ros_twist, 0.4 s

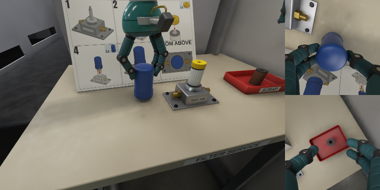R 553 -394 201, 38 -11 -92, -28 -96 1, 52, tips 0 -35 145, 12 34 147, -12 34 146. L 495 -2 83, 0 -1 -100, -48 88 -1, 43, tips 0 30 145, 12 -30 146, -12 -30 146. Base. Head 0 35. Camera 196 0 220, 81 0 -58, 0 -100 0

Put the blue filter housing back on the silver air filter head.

right_twist: {linear: {x: 0.000, y: 0.000, z: 0.000}, angular: {x: 0.00, y: 0.00, z: 0.00}}
right_gripper: {position: 0.052}
right_thumb: {thumb_x: 0.000, thumb_y: 0.000, thumb_z: 0.000}
right_index: {index_x: 0.000, index_y: 0.000, index_z: 0.000}
right_middle: {middle_x: 0.000, middle_y: 0.000, middle_z: 0.000}
left_twist: {linear: {x: 0.001, y: -0.008, z: 0.123}, angular: {x: 0.00, y: 0.00, z: 1.50}}
left_gripper: {position: 0.028}
left_thumb: {thumb_x: 0.000, thumb_y: 0.000, thumb_z: 0.000}
left_index: {index_x: 0.000, index_y: 0.000, index_z: 0.000}
left_middle: {middle_x: 0.000, middle_y: 0.000, middle_z: 0.000}
cmd_vel: {linear: {x: 0.000, y: 0.000}, angular: {z: 0.000}}
head: {pan: 0.00, tilt: 0.00}
